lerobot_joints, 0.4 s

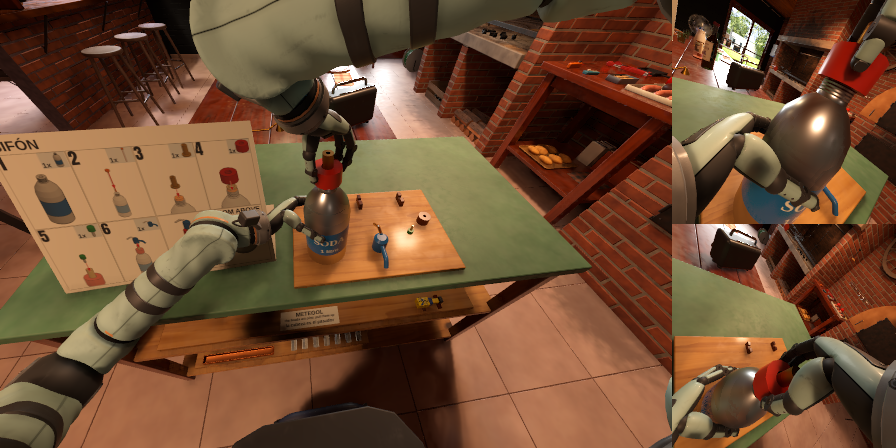R joints 146 37 -107 95 144 -115 167, 509 -51 244, 0 0 -100, 58 -82 0, 42, tips 12 11 105, 21 66 106, 5 66 105. L joints 48 34 -32 112 72 -46 82, 511 -43 120, -20 -93 -31, -98 21 0, 81, tips 13 11 103, 17 -87 104, 3 -87 105. Torso joints 158. Base. Camera 205 -12 465, 64 -12 -76, -14 -99 4
{"right_j1.pos": 146.0, "right_j2.pos": 37.4, "right_j3.pos": -107.5, "right_j4.pos": 94.9, "right_j5.pos": 143.6, "right_j6.pos": -115.1, "right_j7.pos": 167.4, "right_grip.pos": 53, "right_thumb_x.pos": 12.4, "right_thumb_y.pos": 10.9, "right_thumb_z.pos": 104.7, "right_index_x.pos": 20.5, "right_index_y.pos": 65.8, "right_index_z.pos": 105.6, "right_middle_x.pos": 5.2, "right_middle_y.pos": 66.1, "right_middle_z.pos": 105.1, "left_j1.pos": 47.8, "left_j2.pos": 33.8, "left_j3.pos": -32.4, "left_j4.pos": 111.7, "left_j5.pos": 72.2, "left_j6.pos": -45.6, "left_j7.pos": 82.1, "left_grip.pos": 100, "left_thumb_x.pos": 12.9, "left_thumb_y.pos": 10.9, "left_thumb_z.pos": 102.8, "left_index_x.pos": 17.4, "left_index_y.pos": -87.3, "left_index_z.pos": 103.8, "left_middle_x.pos": 3.3, "left_middle_y.pos": -87.2, "left_middle_z.pos": 105.1, "t1.pos": 157.5, "forward.pos": 0.0, "left.pos": 0.0, "turn_left.pos": 0.0}

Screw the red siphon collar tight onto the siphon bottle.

{"right_j1.pos": 144.0, "right_j2.pos": 40.3, "right_j3.pos": -104.1, "right_j4.pos": 98.6, "right_j5.pos": 137.6, "right_j6.pos": -113.4, "right_j7.pos": 161.9, "right_grip.pos": 54, "right_thumb_x.pos": 12.7, "right_thumb_y.pos": 9.8, "right_thumb_z.pos": 104.7, "right_index_x.pos": 20.5, "right_index_y.pos": 67.0, "right_index_z.pos": 105.5, "right_middle_x.pos": 5.1, "right_middle_y.pos": 67.3, "right_middle_z.pos": 105.3, "left_j1.pos": 47.7, "left_j2.pos": 33.8, "left_j3.pos": -32.4, "left_j4.pos": 111.7, "left_j5.pos": 72.1, "left_j6.pos": -45.7, "left_j7.pos": 82.2, "left_grip.pos": 87, "left_thumb_x.pos": 12.0, "left_thumb_y.pos": -2.1, "left_thumb_z.pos": 105.0, "left_index_x.pos": 17.1, "left_index_y.pos": -69.6, "left_index_z.pos": 106.7, "left_middle_x.pos": 3.4, "left_middle_y.pos": -74.8, "left_middle_z.pos": 106.0, "t1.pos": 157.6, "forward.pos": 0.0, "left.pos": 0.0, "turn_left.pos": 0.0}
